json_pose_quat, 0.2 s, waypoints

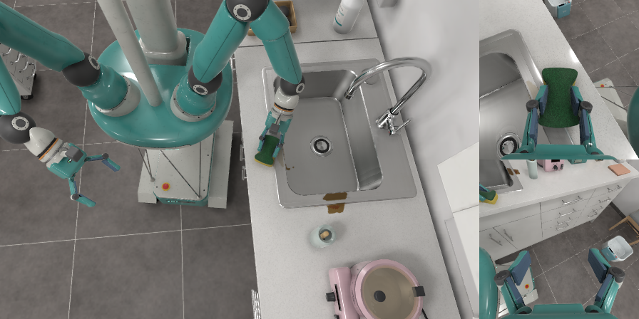R 452 -6 1126, 35 67 -65, 93 -31 19, 96. L 241 413 938, 58 -20 -79, -34 -94 -1, 40. Camera 646 341 1920, -35 -2 -94, -7 100 1
{"right": {"position": [0.452, -0.006, 1.126], "rotation": [0.171, -0.712, -0.563, -0.382], "gripper": 0.096}, "left": {"position": [0.241, 0.413, 0.938], "rotation": [0.052, 0.931, -0.165, 0.321], "gripper": 0.040}}

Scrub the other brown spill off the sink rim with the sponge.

{"right": {"position": [0.453, -0.005, 1.125], "rotation": [0.172, -0.713, -0.564, -0.381]}, "left": {"position": [0.273, 0.418, 0.935], "rotation": [0.055, 0.931, -0.164, 0.320], "gripper": 0.038}}
